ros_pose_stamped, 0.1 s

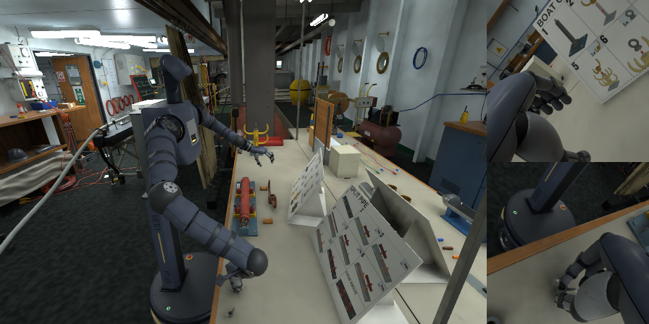R 367 -493 15, 0 0 -100, -58 81 0, 1, tips 14 35 124, 16 59 126, 7 43 71, -10 40 63, -21 39 57. L 471 310 153, 40 9 -91, -91 16 -38, 63, tips 15 -8 124, 20 -86 125, 4 -86 125, -12 -87 121, -27 -88 110. Base. Camera 469 -1066 708, -10 92 -37, 100 9 -3
right_pose: {position: {x: 0.3665, y: -0.4933, z: 0.0153}, orientation: {x: 0.307, y: -0.952, z: 0.000, w: 0.001}}
right_gripper: {position: 0.0012}
right_thumb: {thumb_x: 0.0145, thumb_y: 0.0350, thumb_z: 0.1242}
right_index: {index_x: 0.0156, index_y: 0.0590, index_z: 0.1259}
right_middle: {middle_x: 0.0066, middle_y: 0.0434, middle_z: 0.0708}
right_ring: {ring_x: -0.0098, ring_y: 0.0399, ring_z: 0.0631}
right_little: {little_x: -0.0209, little_y: 0.0392, little_z: 0.0568}
left_pose: {position: {x: 0.4709, y: 0.3097, z: 0.1532}, orientation: {x: -0.641, y: 0.739, z: -0.098, w: 0.184}}
left_gripper: {position: 0.0634}
left_thumb: {thumb_x: 0.0153, thumb_y: -0.0076, thumb_z: 0.1240}
left_index: {index_x: 0.0205, index_y: -0.0863, index_z: 0.1252}
left_middle: {middle_x: 0.0041, middle_y: -0.0858, middle_z: 0.1254}
left_ring: {ring_x: -0.0122, ring_y: -0.0868, ring_z: 0.1213}
left_little: {little_x: -0.0271, little_y: -0.0875, little_z: 0.1097}
base: {forward: 0.0000, left: 0.0000, turn_left: 0.000}

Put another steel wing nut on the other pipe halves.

right_pose: {position: {x: 0.3666, y: -0.4933, z: 0.0142}, orientation: {x: 0.307, y: -0.952, z: 0.001, w: 0.001}}
right_gripper: {position: 0.0004}
right_thumb: {thumb_x: 0.0166, thumb_y: 0.0470, thumb_z: 0.1212}
right_index: {index_x: 0.0176, index_y: 0.0460, index_z: 0.1219}
right_middle: {middle_x: 0.0066, middle_y: 0.0434, middle_z: 0.0678}
right_ring: {ring_x: -0.0098, ring_y: 0.0399, ring_z: 0.0601}
right_little: {little_x: -0.0199, little_y: 0.0392, little_z: 0.0545}
left_pose: {position: {x: 0.4712, y: 0.3097, z: 0.1532}, orientation: {x: -0.641, y: 0.739, z: -0.098, w: 0.184}}
left_gripper: {position: 0.0640}
left_thumb: {thumb_x: 0.0147, thumb_y: -0.0071, thumb_z: 0.1241}
left_index: {index_x: 0.0205, index_y: -0.0861, index_z: 0.1252}
left_middle: {middle_x: 0.0040, middle_y: -0.0858, middle_z: 0.1256}
left_ring: {ring_x: -0.0121, ring_y: -0.0870, ring_z: 0.1215}
left_little: {little_x: -0.0275, little_y: -0.0908, little_z: 0.1084}
